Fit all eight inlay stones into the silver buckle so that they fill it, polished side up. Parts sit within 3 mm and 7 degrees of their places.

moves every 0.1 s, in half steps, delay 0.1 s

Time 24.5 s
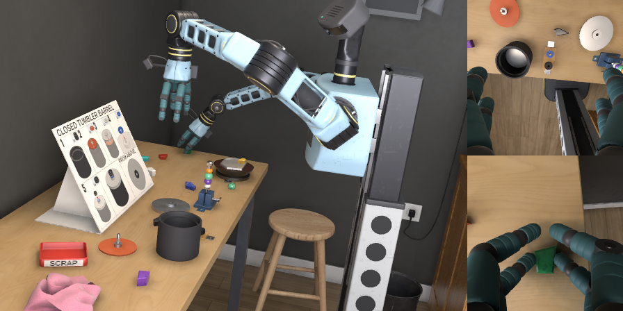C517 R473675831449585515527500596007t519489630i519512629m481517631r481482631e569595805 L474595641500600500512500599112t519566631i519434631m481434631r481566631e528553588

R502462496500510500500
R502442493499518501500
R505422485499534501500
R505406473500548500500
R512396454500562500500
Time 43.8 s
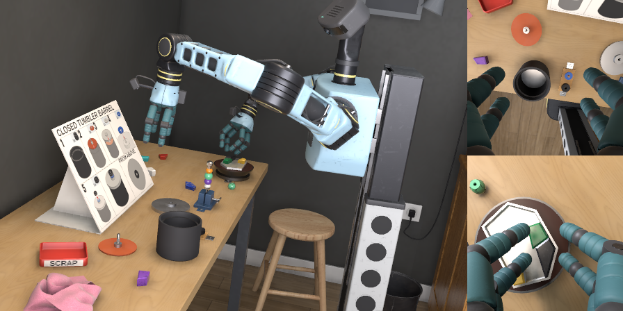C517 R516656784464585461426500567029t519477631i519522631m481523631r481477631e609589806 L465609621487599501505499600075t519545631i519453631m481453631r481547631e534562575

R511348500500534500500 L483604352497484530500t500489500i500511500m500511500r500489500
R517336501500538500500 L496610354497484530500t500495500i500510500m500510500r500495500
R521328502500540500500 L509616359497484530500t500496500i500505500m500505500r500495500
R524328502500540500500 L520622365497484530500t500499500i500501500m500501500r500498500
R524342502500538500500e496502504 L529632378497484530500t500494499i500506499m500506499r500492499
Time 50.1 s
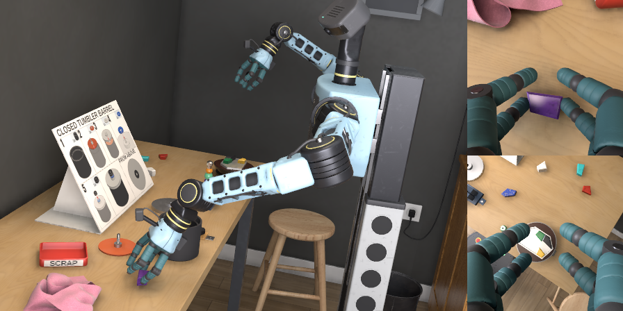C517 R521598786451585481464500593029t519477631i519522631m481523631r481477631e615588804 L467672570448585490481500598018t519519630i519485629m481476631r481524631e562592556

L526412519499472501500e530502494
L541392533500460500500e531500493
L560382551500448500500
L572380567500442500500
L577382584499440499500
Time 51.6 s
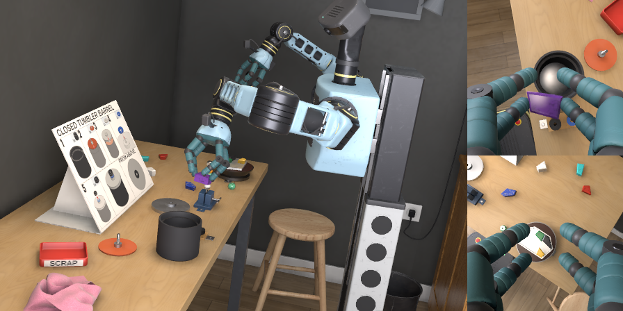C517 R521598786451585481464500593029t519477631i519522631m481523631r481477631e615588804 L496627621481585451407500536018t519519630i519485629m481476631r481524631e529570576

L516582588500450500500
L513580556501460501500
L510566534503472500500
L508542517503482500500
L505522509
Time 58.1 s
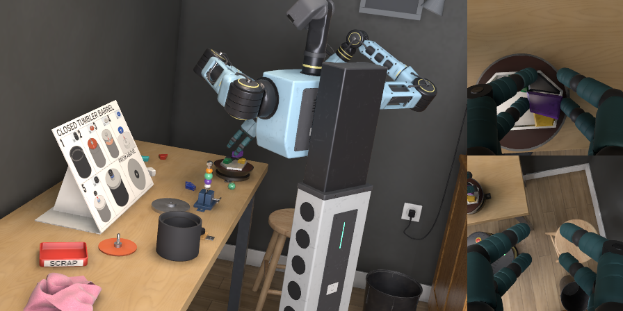C517 R592598828451585520538500593029t519477631i519522631m481523631r481477631e672588776 L520658787449585514528500596018t519519630i519485629m481476631r481524631e493579736

L499522499
L500520497
L500516497
L500510497
L500506497
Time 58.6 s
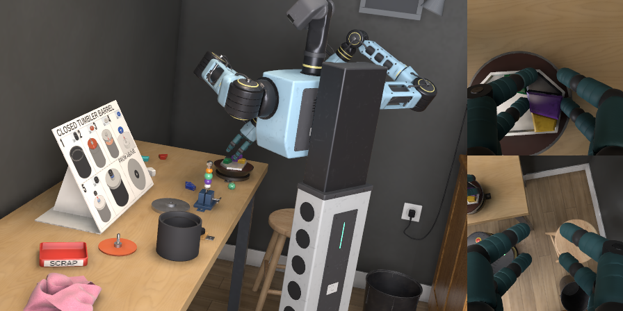C517 R592598828451585520538500593029t519477631i519522631m481523631r481477631e672588776 L520662787449585515528500596018t519519630i519485629m481476631r481524631e493581737

hold
hold
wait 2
Lt500503500i500496500m500504499r500496499
Lt500508501i500490501m500498500r500502500
Lt500511501i500486501m500494500r500506500
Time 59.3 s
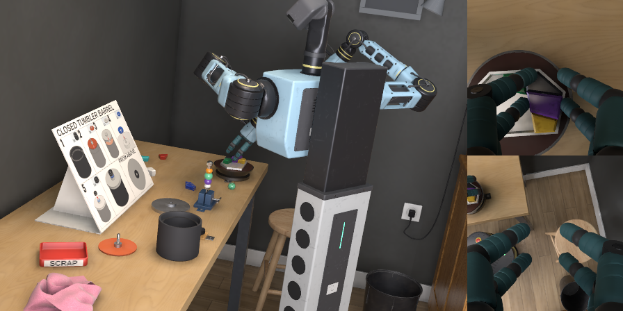C517 R592598828451585520538500593029t519477631i519522631m481523631r481477631e672588776 L520662787449585515528500596021t519520630i519483630m481476631r481525631e493582737

Li500488501m500494500r500506500
Li500492501m500495500
hold
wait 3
L500494497
L500486497
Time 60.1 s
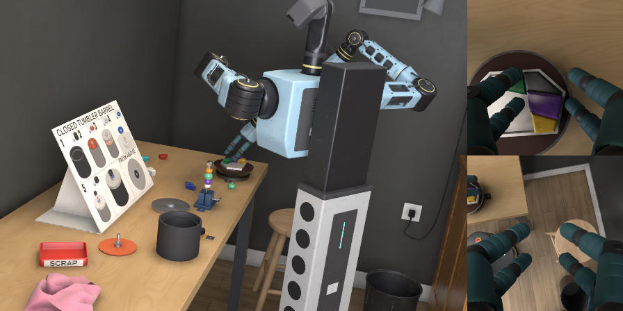C517 R592598828451585520538500593029t519477631i519522631m481523631r481477631e672588776 L520662787449585515528500596044t519530631i519470631m481469631r481531631e493582737

L500478497
L499470496500498500500
L491460487500488500500
L483452475501472501500
L467452452501448501500e479476486
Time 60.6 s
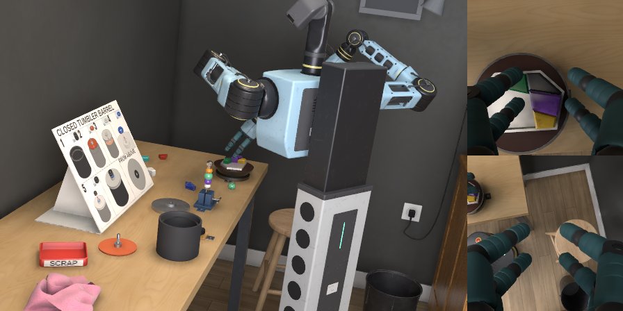C517 R592598828451585520538500593029t519477631i519522631m481523631r481477631e672588776 L520657786449585513525500597044t519530631i519470631m481469631r481531631e492579736

L453456429500426500500e470478482
L440464408500408500500
L432474397500398500500
L428482390499392501500
L427490388497390500500
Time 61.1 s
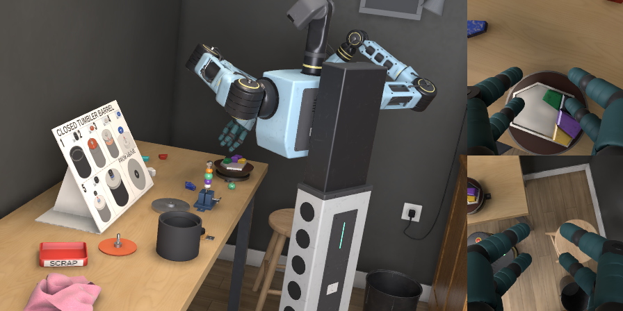C517 R592598828451585520538500593029t519477631i519522631m481523631r481477631e672588776 L511650773449585490480499598045t519530631i519470631m481469631r481531631e485575731

L428498387497388500500
L430506388496388501500
L432514388496388501500
L434524390496390501500
L436538396497390500500
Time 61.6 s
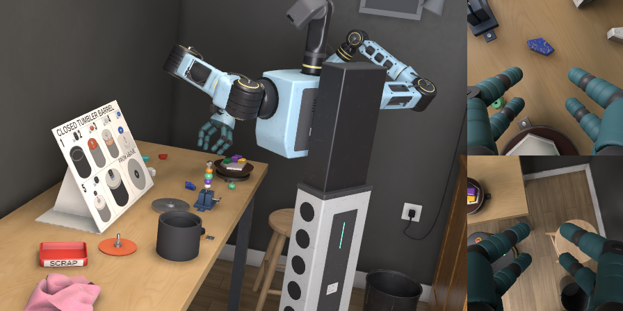C517 R592598828451585520538500593029t519477631i519522631m481523631r481477631e672588776 L496650749472585456415499552045t519530631i519470631m481469631r481531631e465577715

L442552404497390500500
L454564420497398500500
L467570441497412500500
L479566462499434501500
L488556478500454500500
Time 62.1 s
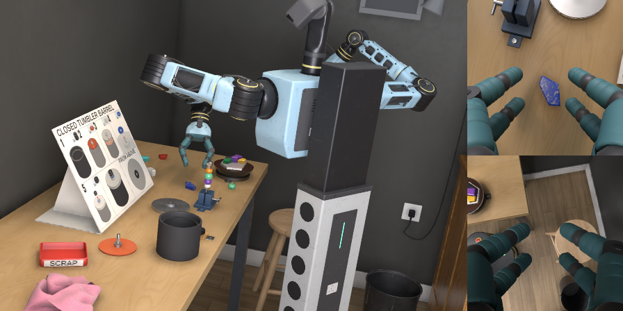C517 R592598828451585520538500593029t519477631i519522631m481523631r481477631e672588776 L487660734504585447400500491045t519530631i519470631m481469631r481531631e455583699

L495536488500474500500
hold
hold
hold
hold
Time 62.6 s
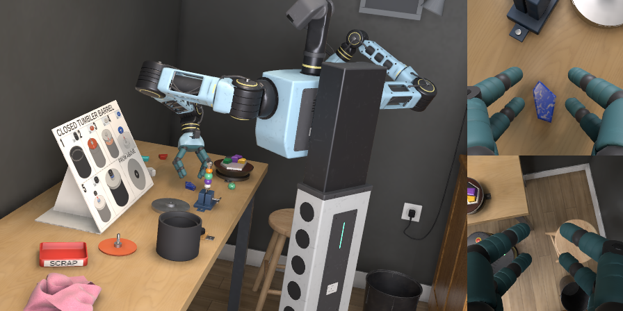C517 R592598828451585520538500593029t519477631i519522631m481523631r481477631e672588776 L486667731515585449404500471045t519530631i519470631m481469631r481531631e453587695

L500514497t500497500i500503500m500504500r500496500e501502504
L500526500501500499500i500505499m500505500r500495500e502508509
L500532500i500503500m500503500r500497500e502512509
L500532500t500497499i500505499m500504499r500496499e503512506
L500526497t500499500i500500501m500500501r500500501
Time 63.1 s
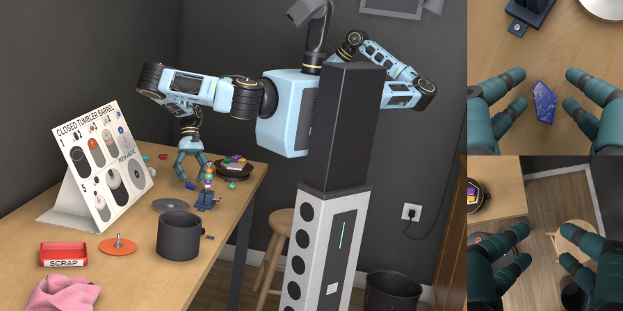C517 R592598828451585520538500593029t519477631i519522631m481523631r481477631e672588776 L486671731516585449404500471038t519528631i519473631m481473631r481527631e454588696

L500522497i500499500
L500516497m500499501r500501501
L500512497i500499500
hold
hold
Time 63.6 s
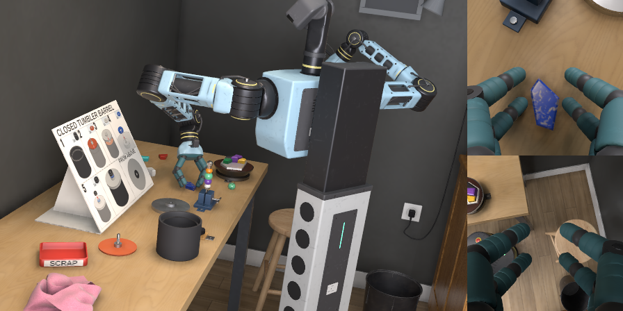C517 R592598828451585520538500593029t519477631i519522631m481523631r481477631e672588776 L486675731516585449404500471038t519527631i519473631m481473631r481527631e454590697

hold
L499502499t500490500i500511500m500506500r500489500
L497502497
Lt500495500i500505500r500494500
Lt500496500i500504500m500506500r500493500
Lt500499500i500501500m500504499r500497499
